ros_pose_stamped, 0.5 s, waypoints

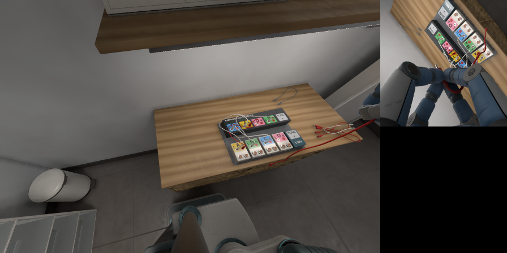R 328 300 509, 34 38 -86, -94 7 -34, 5, tips 0 -12 155, 12 0 158, 0 12 157, -11 0 158. Base. Head 78 60. Camera -46 228 695, 10 49 -87, 98 -21 0
pose: {position: {x: 0.3284, y: 0.3000, z: 0.5091}, orientation: {x: -0.682, y: 0.682, z: 0.016, w: 0.264}}
gripper: {position: 0.0050}
thumb: {thumb_x: 0.0000, thumb_y: -0.0118, thumb_z: 0.1549}
index: {index_x: 0.0118, index_y: 0.0000, index_z: 0.1580}
middle: {middle_x: 0.0000, middle_y: 0.0121, middle_z: 0.1568}
ring: {ring_x: -0.0112, ring_y: 0.0000, ring_z: 0.1577}
base: {forward: 0.0000, left: 0.0000, turn_left: 0.000}
head: {pan: 1.363, tilt: 1.048}

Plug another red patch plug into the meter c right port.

pose: {position: {x: 0.2228, y: 0.3042, z: 0.5086}, orientation: {x: -0.693, y: 0.685, z: 0.119, w: 0.191}}
gripper: {position: 0.0001}
thumb: {thumb_x: 0.0000, thumb_y: 0.0142, thumb_z: 0.1369}
index: {index_x: -0.0322, index_y: 0.0000, index_z: 0.1189}
middle: {middle_x: 0.0000, middle_y: -0.0299, middle_z: 0.1208}
ring: {ring_x: 0.0328, ring_y: 0.0000, ring_z: 0.1187}
